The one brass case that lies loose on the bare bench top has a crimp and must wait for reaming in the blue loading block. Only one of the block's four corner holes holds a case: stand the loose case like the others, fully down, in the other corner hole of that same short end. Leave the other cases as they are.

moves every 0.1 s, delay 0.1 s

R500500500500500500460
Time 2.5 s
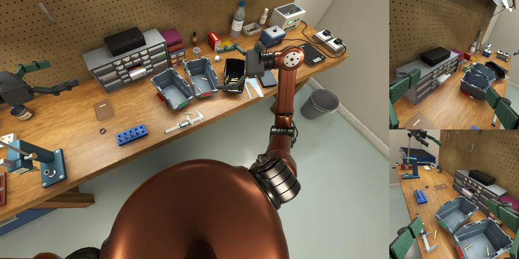C564 R521621379409537518501459591138e599670324 L380605359549536579584504446138e347592218

R500502496500500500460
R499506489499500500460
R497516481497501498460
R493529475494502497460
R490542476491503495460 L500499499
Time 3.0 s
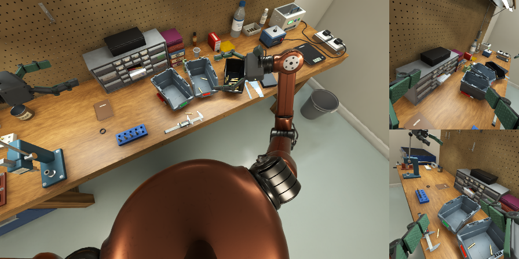C564 R520624376409538518501460592112e600672322 L380605359549536579584504446138e347592218

R486552480488503494460e501521472
R484558486487503493460e498520475
R483561491487503493460e495519477
R482561495487503493460e495517480
R481561498487503493460e494514484
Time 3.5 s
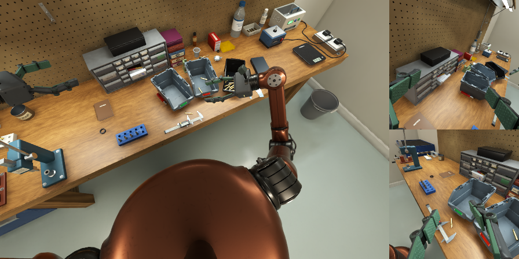C564 R514646369413548515503475597067e600680311 L380605359549536579584504446138e347592218

R480561501487504493468e492513488
R479561503487504493500e490512491
R479558504488504493500e489511494
R479554504488503494500e488509496
R480547504491503495500e488508497
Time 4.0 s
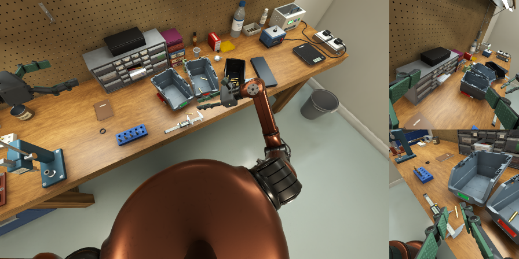C564 R506671370419558509506493600030e597685305 L380605359549536579584504446138e347592218

R482540503494502497500e488509496
R486531502e490508495
R490522501
R494513501
hold
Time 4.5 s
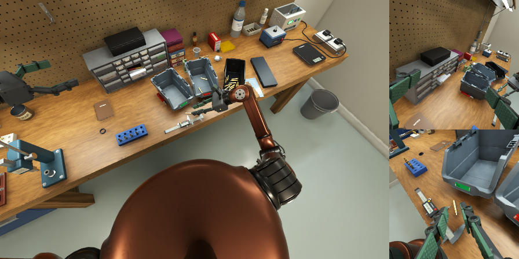C564 R499686371421561506508500600030e592689304 L380605359549536579584504446138e347592218

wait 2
R500500499
R499500500
R497501500
R495502500
R494503500
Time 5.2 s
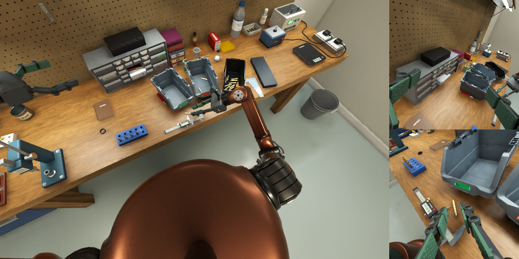C564 R498687371421561507508500600030e592689303 L380605359549536579584504446138e347592218

R495504500500500499500
R495504500500500499491
R495504500
R495504500
R496504500
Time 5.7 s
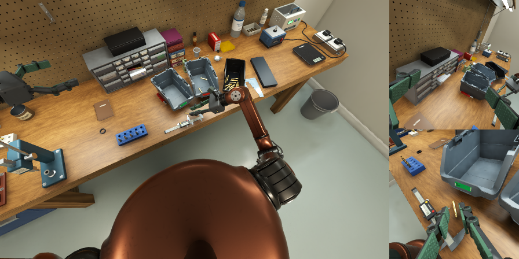C564 R496689371422562507508500600022e590690304 L380605359549536579584504446138e347592218

R496505500
R497505500
R498506500
R499506500
R500505500
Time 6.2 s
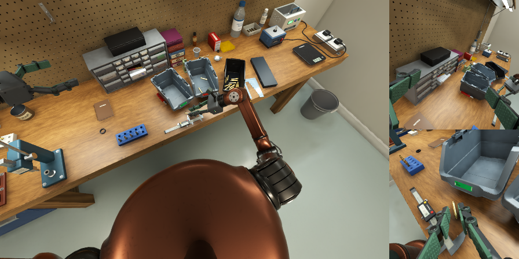C564 R494690371422562507508500600021e590690303 L380605359549536579584504446138e347592218

R500504500
R500503500
R500503500
R500504500
R500500500
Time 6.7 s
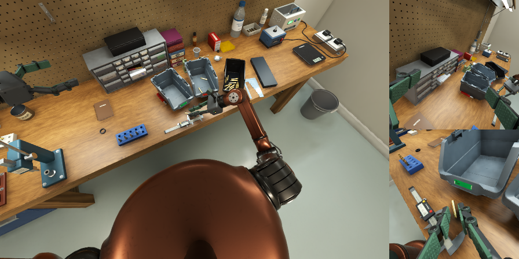C564 R494692371422562507508500600021e589691303 L380605359549536579584504446138e347592218

hold
hold
hold
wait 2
R500500500500500500490
R500500500500500500490
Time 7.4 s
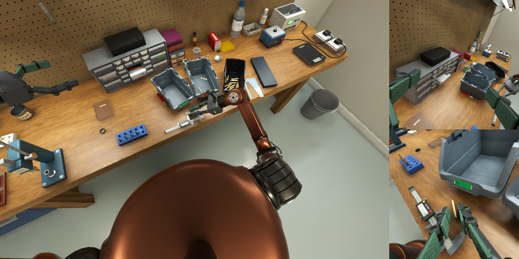C564 R494692371422562507508500600021e590691303 L380605359549536579584504446138e347592218

R500500500500500500490
R500500499500500500486
hold
hold
hold
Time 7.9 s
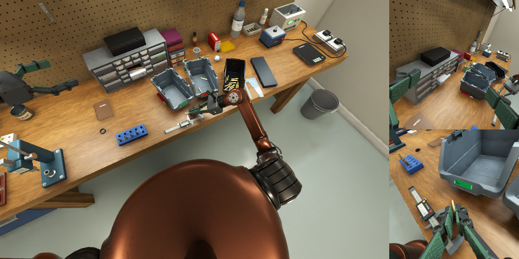C564 R494692371422562507509500600008e590691303 L380605359549536579584504446138e347592218

hold
hold
hold
R500491499
R499481498499500500500
